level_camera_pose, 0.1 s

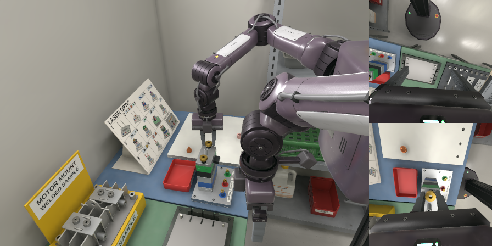R 36 611 764, 0 100 1, 99 0 -12, 27. L 108 479 350, 0 100 0, -12 0 -99, 110. Base. Camera 782, -5 56 83, 100 9 0
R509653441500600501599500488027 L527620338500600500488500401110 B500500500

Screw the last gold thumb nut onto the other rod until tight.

R509653440500600500584500446000 L527620337500600500488500401110
